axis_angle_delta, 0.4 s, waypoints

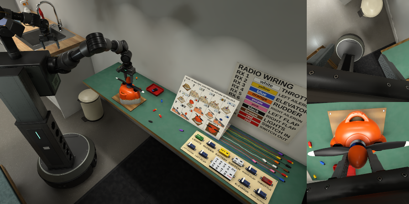R 95 -697 189, 0 0 -100, 60 80 0, 44. L 484 -41 289, 0 0 -100, 0 -100 0, 110. Base. Camera -1130 -772 1113, 72 -7 -69, -9 -100 0

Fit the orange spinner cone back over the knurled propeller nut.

right position: 0.0 -0.1 -0.8; gripper: 4.0
left position: 0.0 0.0 0.0; rotation: 0.01 -1.00 -0.01 0.1
base: 0.0 0.0 0.0
